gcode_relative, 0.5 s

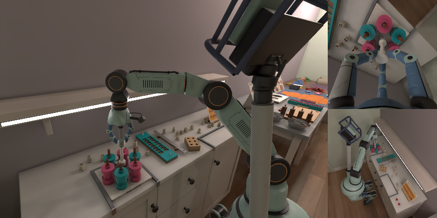R 386 438 186, 0 0 -100, -11 99 0, 24, tips 0 -21 146, 17 9 146, -17 10 146. Base. Camera -152 686 573, 70 -61 -38, -64 -77 5

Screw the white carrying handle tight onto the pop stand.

G91 G1 X0.5 Y0.8 Z-9.2 A-0.8 B-0.7 C0.0 S9.5
